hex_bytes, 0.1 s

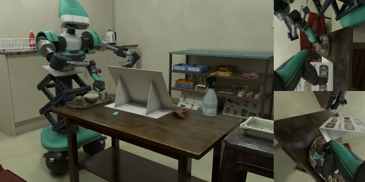R -290 423 1829, -19 95 -26, 86 4 -51, 7, tips 18 30 107, 18 62 108, 6 44 66, -10 42 58, -21 41 53. L -79 330 1882, 19 74 -64, 96 0 28, 70, tips 15 -4 125, 24 -89 126, 6 -89 126, -10 -40 66, -22 -39 59. Base. Camera 1092, 0 22 98, 100 0 0

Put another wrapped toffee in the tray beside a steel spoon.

7FC7FB80B81E7F282AF508017EF8097F580F81380080080E8008008007FE800817800800800800800800443800800800800800800800800800800800800800800800800800800
